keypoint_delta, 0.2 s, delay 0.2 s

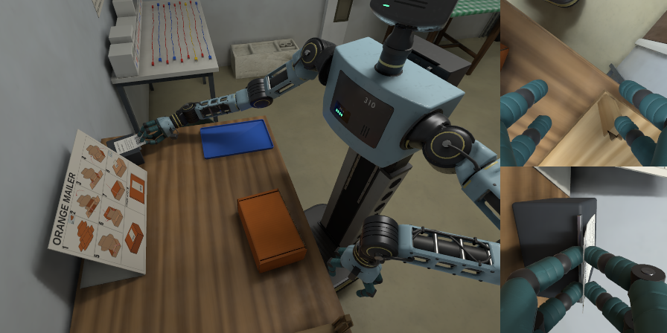R -434 815 840, -86 21 -47, -19 -98 -10, 0, tips 19 -6 131, 19 7 132, -19 7 132, -19 -7 132. L 256 737 255, 1 100 0, 75 0 -66, 60, tips 19 38 131, 19 -38 131, -19 -38 131, -19 37 131. Base. Camera 897, 0 76 65, 100 0 0

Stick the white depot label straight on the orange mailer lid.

R529452518501500500501500500t500510494i500485491m500484491r500516491 L501500501500499499500499499t500500500i500500500m500500500r500500500
